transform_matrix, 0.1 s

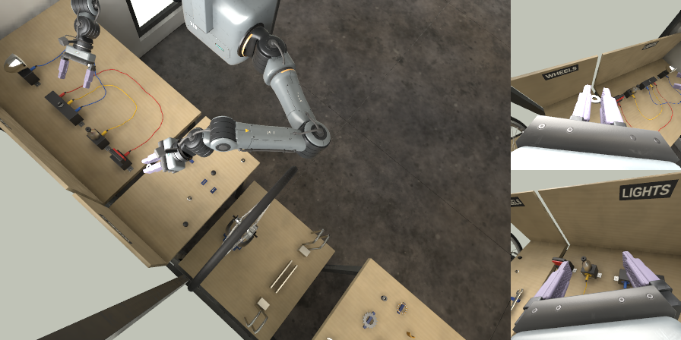R 525 -314 306, 82 32 -48, 36 -93 0, 94. L 583 223 498, 67 -47 -57, -57 -82 1, 21. Base. Camera 643 580 1458, -28 -10 -95, -66 74 11
right matrix: 0.453 0.360 0.816 0.525 0.171 -0.933 0.316 -0.314 0.875 -0.003 -0.484 0.306; gripper: 0.094
left matrix: 0.472 -0.572 0.670 0.583 -0.324 -0.820 -0.472 0.223 0.820 0.006 -0.573 0.498; gripper: 0.021
base: 0.000 0.000 0.000

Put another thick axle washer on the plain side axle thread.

left matrix: 0.473 -0.572 0.671 0.583 -0.324 -0.820 -0.472 0.223 0.820 0.006 -0.573 0.499; gripper: 0.000
base: 0.000 0.003 0.000
